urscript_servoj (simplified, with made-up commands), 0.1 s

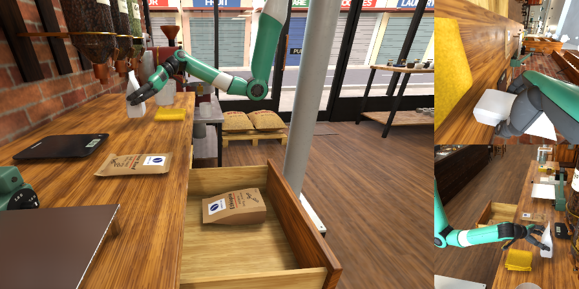R joints 8 1 115 49 -70 -119, 657 77 987, 86 3 -50, -4 100 0, 72, tips 22 10 154, 30 101 155, 6 103 154. Camera 383 953 1182, -7 -90 -44, -100 8 -1
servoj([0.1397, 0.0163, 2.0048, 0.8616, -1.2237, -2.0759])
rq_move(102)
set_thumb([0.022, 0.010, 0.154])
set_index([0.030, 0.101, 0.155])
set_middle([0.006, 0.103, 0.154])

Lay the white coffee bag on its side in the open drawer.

servoj([0.0610, 0.0183, 2.1068, 0.7732, -1.2656, -1.9222])
rq_move(132)
set_thumb([0.022, 0.023, 0.153])
set_index([0.029, 0.088, 0.153])
set_middle([0.006, 0.098, 0.153])
